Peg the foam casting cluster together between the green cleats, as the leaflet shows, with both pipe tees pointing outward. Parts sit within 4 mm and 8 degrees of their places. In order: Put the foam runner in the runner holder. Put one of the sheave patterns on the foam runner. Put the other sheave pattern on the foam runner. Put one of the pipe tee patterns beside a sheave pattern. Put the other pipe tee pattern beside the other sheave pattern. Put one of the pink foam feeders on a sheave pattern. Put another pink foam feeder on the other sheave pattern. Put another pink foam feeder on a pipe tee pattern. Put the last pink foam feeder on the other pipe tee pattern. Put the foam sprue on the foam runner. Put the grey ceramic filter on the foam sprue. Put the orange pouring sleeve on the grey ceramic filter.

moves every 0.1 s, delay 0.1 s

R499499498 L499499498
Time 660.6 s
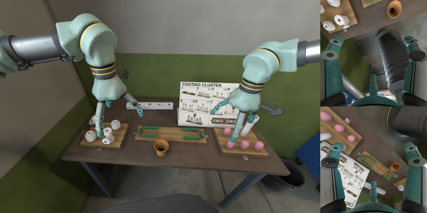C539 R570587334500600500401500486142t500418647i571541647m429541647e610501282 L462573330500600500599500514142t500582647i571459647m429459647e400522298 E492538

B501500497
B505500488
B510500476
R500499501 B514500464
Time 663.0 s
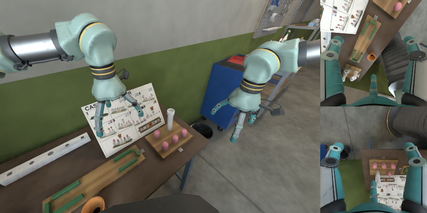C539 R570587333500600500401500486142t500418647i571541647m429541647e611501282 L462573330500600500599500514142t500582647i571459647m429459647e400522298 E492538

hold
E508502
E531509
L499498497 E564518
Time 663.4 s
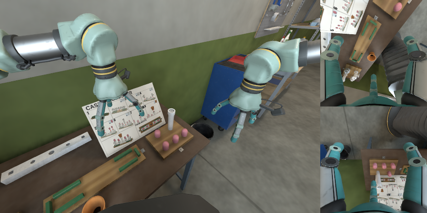C539 R573587331500600500401500490142t500418647i571541647m429541647e612500278 L466573331500600499599500510142t500582647i571459647m429459647e403522301 E494539

E597527
E620533
E627536
E616533
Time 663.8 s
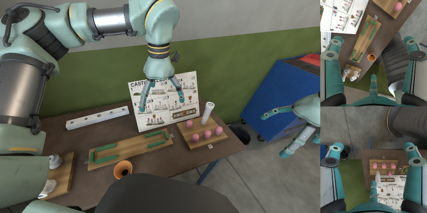C546 R610584289500600500406500535142t500418647i571541647m429541647e622498225 L514570336500600500594500465142t500582647i571459647m429459647e444519338 E520546

E590526
E555515
hold
hold
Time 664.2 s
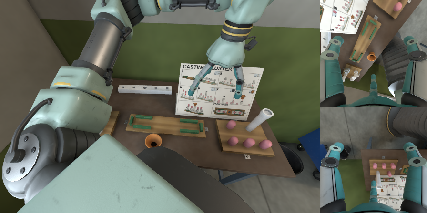C551 R623583253500600500421500562142t500418647i571541647m429541647e614496188 L545569328499600500579500438142t500582647i571459647m429459647e479518350 E537551

hold
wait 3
L494502504500497500500t500495500i495503500m505503500
L489505510500492500500t500488500i489506500m511506500
L480511522500484500500t500488500i490506500m510506500
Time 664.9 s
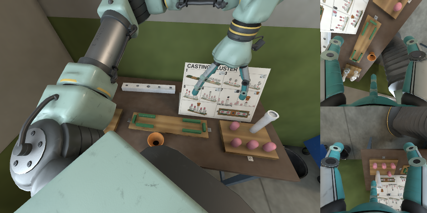C552 R623583252500600500422500562142t500418647i571541647m429541647e614496187 L546569328499600500579500439141t500579647i568461647m432461647e479518351 E538551

L471517533500475500500t500490500i491505500m509505500
L463523544500468500500t500494500i490506500m510506500
L457527551500463500500t500495500i490506500m510506500
L454529554500460500500t500495500i491505500m509505500
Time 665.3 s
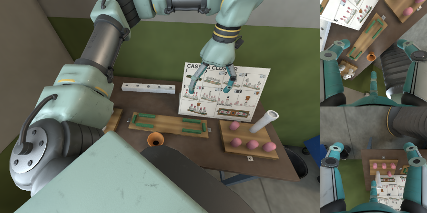C552 R623583252500600500422500562142t500418647i571541647m429541647e614496187 L538575338499600500592500461112t500566647i555468647m445468647e467524355 E538551

L453530555500459500500t500494500i496502500m504502500
L453530555501459500500t500492500i497502500m503502500
L453530555501459500500t500501500
L454529555501459500500t500499500i492504500m508504500
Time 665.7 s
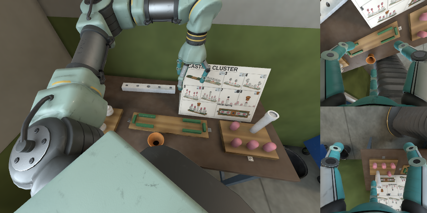C552 R623583252500600500422500562142t500418647i571541647m429541647e614496187 L524584355500600499600500504098t500558647i549472647m451472647e452532357 E538551

L454530555501459500500t500497500i499500500m501500500
L454529555500459500500t500497500i499501500m501501500
L453530556500459500500t500496500i503499500m497499500
L453530556500458500500
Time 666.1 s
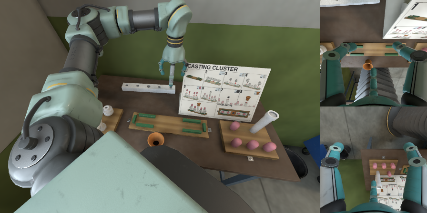C552 R623583252500600500422500562142t500418647i571541647m429541647e614496187 L511594373500600499588500547092t500557647i546474647m454474647e440540357 E538551

L453530555501458501500
L453531554501458501500
L454532553501458501500
L456537551501456500500
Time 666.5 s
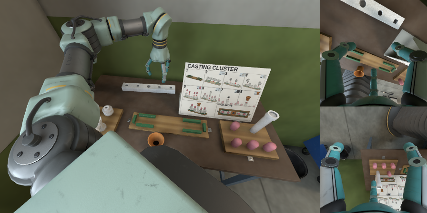C552 R623582252500600500422500562142t500418647i571541647m429541647e614496187 L497604391500600499559501581093t500555647i547473647m453473647e434546356 E538551

L459543548501455500500
L464551542501463500500
L470557535501474500500
L478562525501485500500
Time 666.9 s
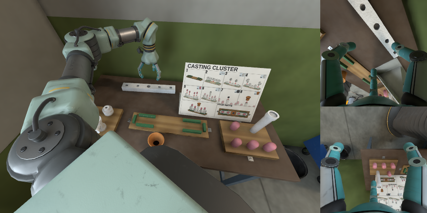C552 R623582252500600500422500562142t500418647i571541647m429541647e614496187 L485618406500600499518501598093t500555647i547473647m453473647e435554357 E538551

L485560517
L491548509
L496533503
L498519500
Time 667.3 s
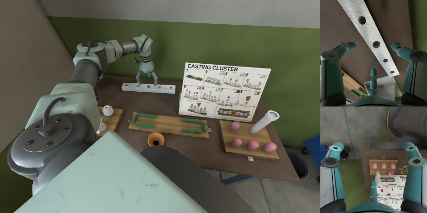C552 R623582252500600500422500562142t500418647i571541647m429541647e614496187 L480636412500600499508501600093t500555647i547473647m453473647e438563357 E538551

L499510499
L500505498
hold
hold
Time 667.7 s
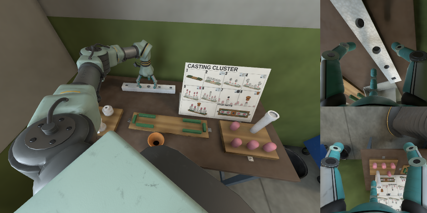C552 R623582252500600500422500562142t500418647i571541647m429541647e614496187 L480640412500600500508500600093t500555647i547473647m453473647e438564357 E538551

L500499499
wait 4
L500498498
L500497497
hold
hold
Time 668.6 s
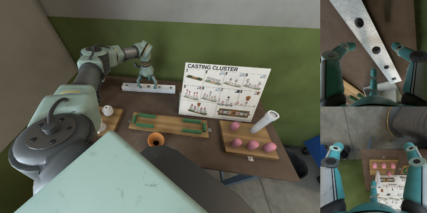C552 R623582252500600500422500562142t500418647i571541647m429541647e614496187 L480640412500600500509500600093t500555647i547473647m453473647e438564357 E538551

hold
hold
L499502498
L499508498
L500516498500501500500
